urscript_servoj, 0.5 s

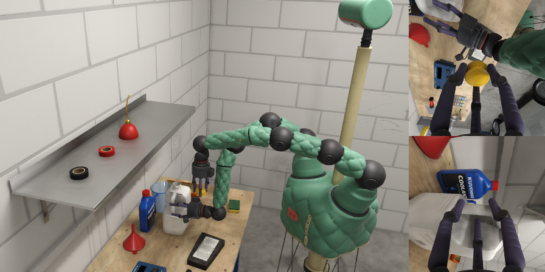R joints 25 55 45 65 27 -83 41, 597 -454 174, 62 -77 -17, 48 20 85, 53. L joints -43 77 6 42 -16 70 141, 530 -305 341, 0 0 -100, -100 -1 0, 46. Torso joints 545. Camera 1198 903 1230, -45 -80 -40, -88 48 3
servoj([0.4375, 0.9614, 0.7910, 1.1286, 0.4662, -1.4455, 0.7128]) # right
rq_move(123) # right
servoj([-0.7542, 1.3414, 0.1000, 0.7314, -0.2713, 1.2259, 2.4636]) # left
rq_move(141) # left
set_torso([0.545])

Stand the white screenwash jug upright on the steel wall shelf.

servoj([0.4621, 0.9955, 0.7531, 1.0804, 0.4444, -1.3918, 0.6961]) # right
servoj([-0.7545, 1.3398, 0.1007, 0.7329, -0.2713, 1.2255, 2.4638]) # left
rq_move(165) # left
